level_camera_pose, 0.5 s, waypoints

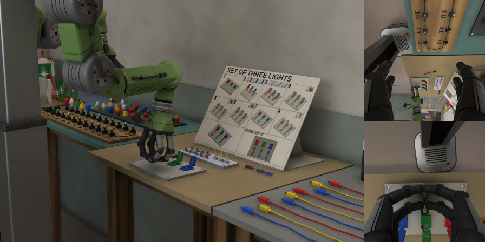R -84 458 1532, -17 98 -13, -61 0 79, 0, tips 18 -8 130, 18 5 130, -18 10 131, -18 -10 131. L -264 288 1929, 21 93 -31, 82 0 57, 126, tips 18 74 147, 18 -74 147, -18 -74 147, -18 74 147. Base. Camera 489, 0 21 98, 100 0 0
R479614633483598487439500579000t500500500i500500500m500500500r500500500 L434572732521593469582500557126t500500500i500500500m500500500r500500500 B500500500

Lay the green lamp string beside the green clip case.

R479617633483598487439500579000t500501499i500497499m500497499r500504499 L434572732521593469582501557126
